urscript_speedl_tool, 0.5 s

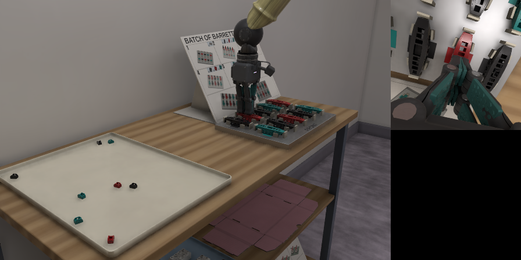R 155 357 1132, 0 100 0, -64 0 -76, 0. Base. Camera 411, 0 35 93, 100 1 0

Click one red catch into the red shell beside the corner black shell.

speedl(in_tool([0.003, 0.020, -0.073, 0.01, -0.01, -0.16]), a=5)
rq_move(255)
set_base([0.000, 0.000, 0.000])
